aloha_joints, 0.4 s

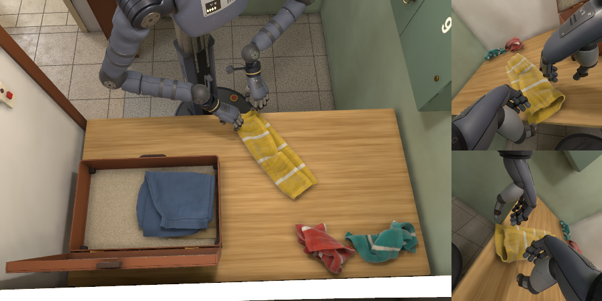R joints -13 32 -45 113 2 -42 2, 294 -82 89, 13 -7 -99, 64 77 3, 34, tips 15 22 124, 21 71 125, 4 71 125, -12 72 122, -27 74 109. L joints 7 34 -81 111 -25 -63 93, 267 44 80, -1 -19 -98, -100 7 0, 34, tips 15 -22 124, 21 -71 125, 4 -71 125, -12 -72 121, -28 -74 109. Torso joints 935. Base. Camera 813 -416 1402, -30 18 -94, 55 83 -2
[0.123, 0.600, -1.410, 1.929, -0.442, -1.097, 1.616, 0.35, 0.015, -0.022, 0.124, 0.021, -0.071, 0.125, 0.004, -0.071, 0.125, -0.012, -0.072, 0.121, -0.028, -0.074, 0.109, -0.235, 0.557, -0.784, 1.966, 0.033, -0.726, 0.034, 0.35, 0.015, 0.022, 0.124, 0.021, 0.071, 0.125, 0.004, 0.071, 0.125, -0.012, 0.072, 0.122, -0.027, 0.074, 0.109, 0.935, 0.000, 0.000, 0.000]

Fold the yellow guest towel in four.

[0.185, 0.466, -1.375, 1.812, -0.396, -1.250, 1.563, 0.35, 0.015, -0.022, 0.124, 0.021, -0.070, 0.125, 0.004, -0.071, 0.125, -0.012, -0.072, 0.121, -0.028, -0.074, 0.109, -0.068, 0.552, -0.715, 1.887, 0.292, -0.807, 0.080, 0.35, 0.015, 0.022, 0.124, 0.021, 0.072, 0.125, 0.004, 0.071, 0.125, -0.012, 0.072, 0.122, -0.027, 0.074, 0.109, 0.934, 0.000, 0.000, 0.000]
